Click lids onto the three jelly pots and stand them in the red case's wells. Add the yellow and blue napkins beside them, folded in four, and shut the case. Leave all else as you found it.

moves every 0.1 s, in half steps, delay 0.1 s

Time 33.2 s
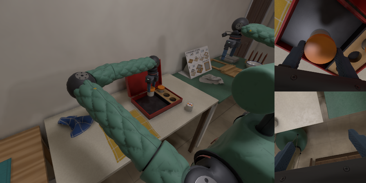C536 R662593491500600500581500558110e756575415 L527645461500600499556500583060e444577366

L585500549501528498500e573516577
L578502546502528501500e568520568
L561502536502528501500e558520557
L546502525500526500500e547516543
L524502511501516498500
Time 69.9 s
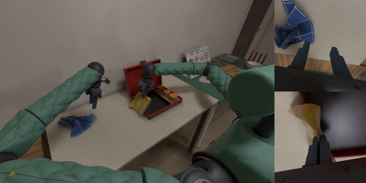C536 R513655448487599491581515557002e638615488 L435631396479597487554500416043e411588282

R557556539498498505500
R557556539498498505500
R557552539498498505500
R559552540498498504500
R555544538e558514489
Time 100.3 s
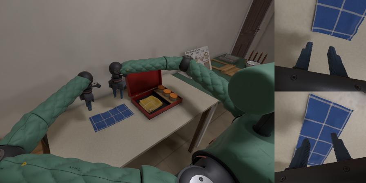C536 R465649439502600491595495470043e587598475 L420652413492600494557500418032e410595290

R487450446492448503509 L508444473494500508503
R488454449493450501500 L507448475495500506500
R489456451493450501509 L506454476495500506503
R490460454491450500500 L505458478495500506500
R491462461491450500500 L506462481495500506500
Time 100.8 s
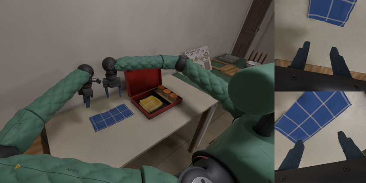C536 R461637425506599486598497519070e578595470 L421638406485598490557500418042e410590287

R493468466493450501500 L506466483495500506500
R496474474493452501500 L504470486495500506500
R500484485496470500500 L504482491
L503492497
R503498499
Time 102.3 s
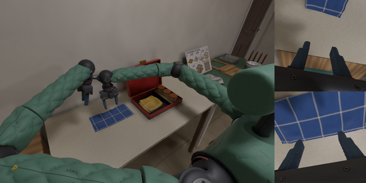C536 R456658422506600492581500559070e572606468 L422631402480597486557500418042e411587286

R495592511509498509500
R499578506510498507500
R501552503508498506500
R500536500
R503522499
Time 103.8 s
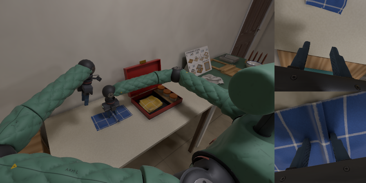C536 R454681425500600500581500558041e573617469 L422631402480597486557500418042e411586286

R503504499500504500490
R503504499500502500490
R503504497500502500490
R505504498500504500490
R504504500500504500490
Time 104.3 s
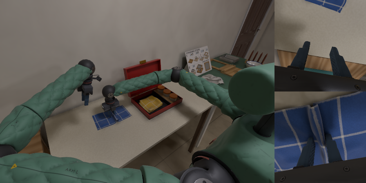C536 R454681425500600500583500556021e573617469 L422631402480597486557500418042e411586286

R503502499500502500490
R503498499500502500493
R503496499500500500494
R503494499500500500495
hold
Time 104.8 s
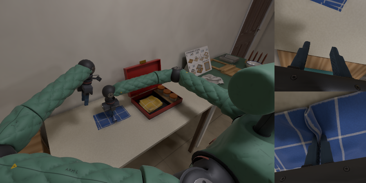C536 R454681425500600500584500555003e573616469 L422631402480597486557500418042e411586286

hold
hold
R503468499
R503438499
R503416499
R504406500
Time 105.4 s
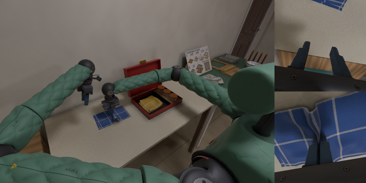C536 R454675425500600500584500555003e573613469 L422631402480597486557500418042e411586286

R506402501
R514404502
R533414504497500501500
R556426507497500503500
R577448510497498503500
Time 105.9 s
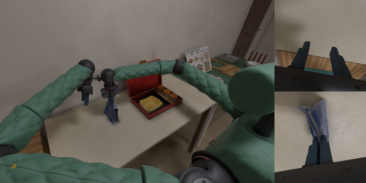C536 R457650425499600500584501555003e576601470 L422631402480597486557500418042e411586286

R589470511496498505500
R593486513496498505500
R593492518496498505500
R590498523496498505500
R589504531496500505500
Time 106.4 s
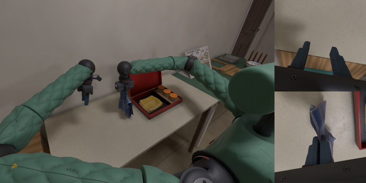C536 R480643429494600497583506556003e599600480 L422631402480597486557500418042e411586286

R586510538496500505500
R581514545496498505500
R576520550496498505500
R574526551496498505500e591530512
R570534549496498505500
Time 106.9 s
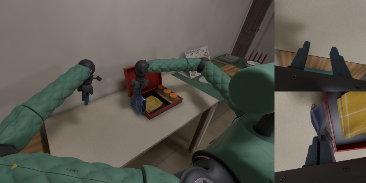C536 R502646440489599493581513557003e626606487 L422631402480597486557500418042e411586285

R567542545496498505500
R565552545496498505500
R560556542496498505500
R558558541498498505500
R560558542498500505500e574532491
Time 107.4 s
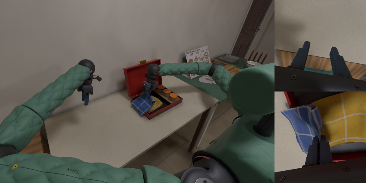C536 R520659453485598489580519558003e650616488 L422631402480597486557500418042e411586285

R562554543
R561546540
R552536534
R539524526
R522512514
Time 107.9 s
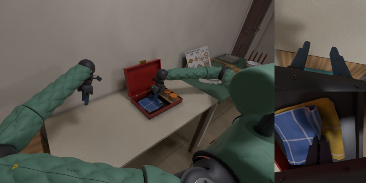C536 R535673464482598488579521557003e670622485 L422631402480597486557500418042e411586285

hold
hold
hold
hold
R503498499500500500523
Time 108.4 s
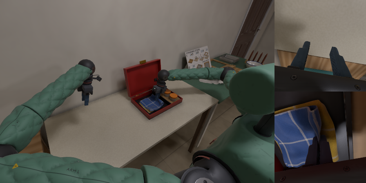C536 R538675466483598488579521557003e673623484 L422631402480597486557500418042e411586285

hold
hold
hold
R502494501
R507478503
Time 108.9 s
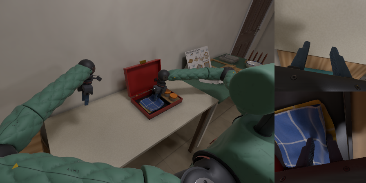C536 R538675466483598488579521557026e673623484 L422631402480597486557500418042e411586285

R513456506
R514432502
R510416493499498497500e489464504
R501414474499498488500
R492414459500500485525
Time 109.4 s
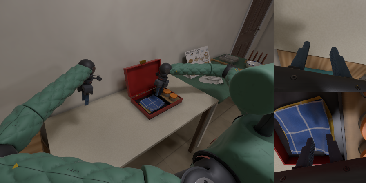C536 R540660466485598487579520558026e675617484 L422631402480597486557500418042e411586285

R486416452499500482500
R486418452499498482540
R486418452498498484527e431454508
R489424456498498484533e434456505
R492436464499498482500e439458503
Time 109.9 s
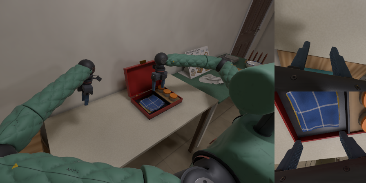C536 R537638453500599487581508558086e660605486 L422631402480597486557500418042e411586285

R495452472498498484500
R498472484498500490500
hold
hold
R504498500500500500500
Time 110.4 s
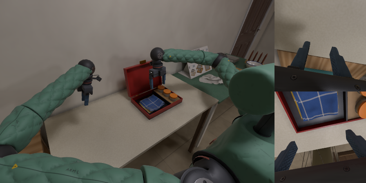C536 R535630448510599486581501559100e650597487 L422631402480597486557500418042e411586285

R500494504502500501495
R488480532510500507500
R477462562518500513492
R469450585523500517500
R465446592525500518496e495478498
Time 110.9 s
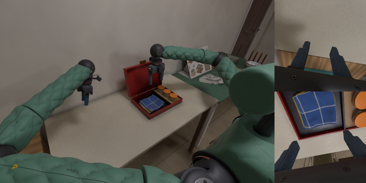C536 R531624458504600495581500559091e650595486 L422631402480597486557500418042e411586285

R465444594525500518500e488476497
R462440595525500518497e490480498
R463444593525500518500e487486499
R464442596527500519500e486486498
R465444592525500518500e486486498
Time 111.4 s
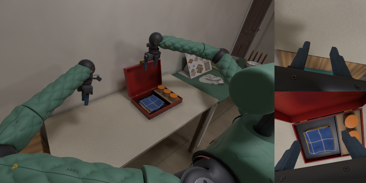C536 R521610483488598517581500559084e649588485 L422631402480597486557500418042e411586285

R468446586525500518500
R470450576526500520500
R478462558525500518500
R490478533515500511500
hold
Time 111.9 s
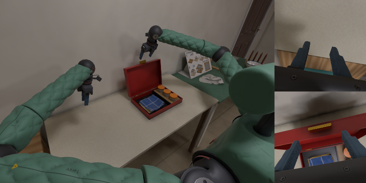C536 R513598503474589537581499559084e648585485 L422631402480597486557500418042e411586285

hold
R503498499502500501500
hold
R502500501500500500494
R498514505
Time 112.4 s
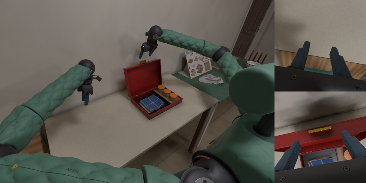C536 R512598504473588538581500559084e649585485 L422631402480597486557500418042e411586285

R492530512499500502490
R489536515
R490536517
R492532514502500501500
R495526511
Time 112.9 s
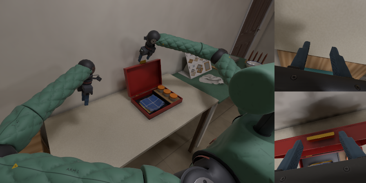C536 R509607508472588538581500559074e647589486 L422631402480597486557500418042e411586285

R498514505
hold
hold
R503496499500500500476
hold
hold
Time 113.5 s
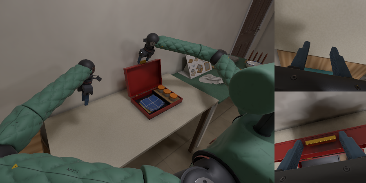C536 R508610509472588538581500559074e647591486 L422631402480597486557500418042e411586285

hold
R504496495
R515492481
R531486461498500499500
R544484441495500498500
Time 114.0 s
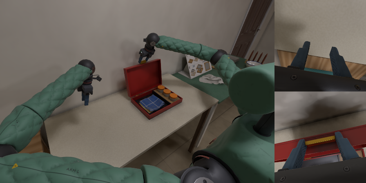C536 R509609507472588539581500559060e648590486 L422631402480597486557500418042e411586285

R554484428
R560490420495500496500
R560498420495500496500e535496496
R560506420494500495500
R559514421
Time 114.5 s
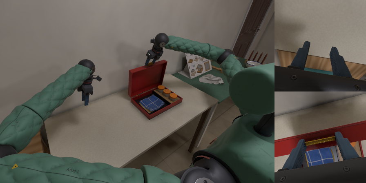C536 R523607489473589536581500559060e659589485 L422631402480597486557500418042e411586285

R559522421495500496500
R557530422495500496500
R554538428495500496500
R554546428495500496500e528518497
R550554433495500496500e523520497
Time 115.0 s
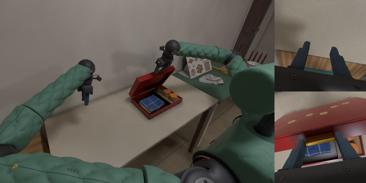C536 R538614468475591533581500559060e670591483 L422631402480597486557500418042e411586285

R548558438495500496500e522526499
R544566441493500497500e522530499
R540572445
R537578451495500496500
R533584456495500496500
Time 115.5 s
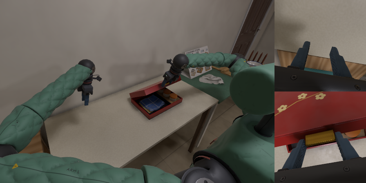C536 R551631451478593530581500559060e678597482 L422631402480597486557500418042e411586285

R528588462495500496500
R525592469495500496500e508542501
R519584478495500496500
R514576484
R509564491496500498500
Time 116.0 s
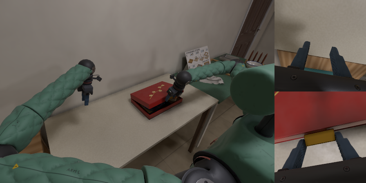C536 R558654441480594527581500559060e681607482 L422631402480597486557500418042e411586286

R504550495496500498500
R503538497
R502526501498500499500
R502512501
hold
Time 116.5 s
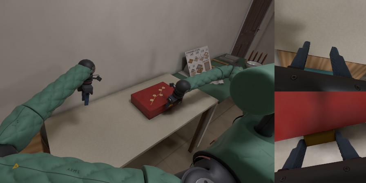C536 R559667439481595526581500559059e681614482 L422631402480597486557500418042e411586286

hold
R501504503500500500524
hold
hold
hold
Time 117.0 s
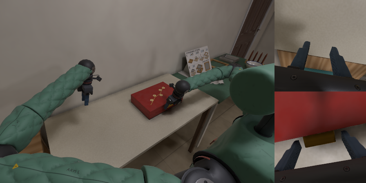C536 R559668439482595525581500559084e681615482 L422631402480597486557500418042e411586286

R503480493500500500509
R508450486
R513424482498502499509e497460501 Le500502511
R515412481495506498500e494454499
R514404484494508495508e491450500
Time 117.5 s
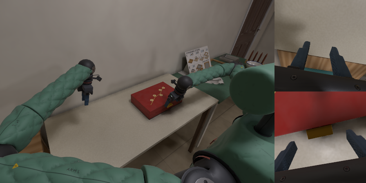C536 R561656437482595525582500558102e681610482 L422631402480597486557500418042e411586285

R509404489492510494500e487454501
R505406494492510494500e487456501
R503404497492510494500e487456501
R503416497492510494500e487462501
R504434495493508497500
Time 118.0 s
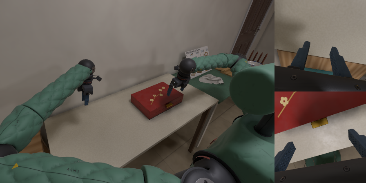C536 R563631435489598519586500550110e679596482 L422631402480597486557500418042e411586286

R503456497495506498500
R503480499
hold
hold
hold
hold
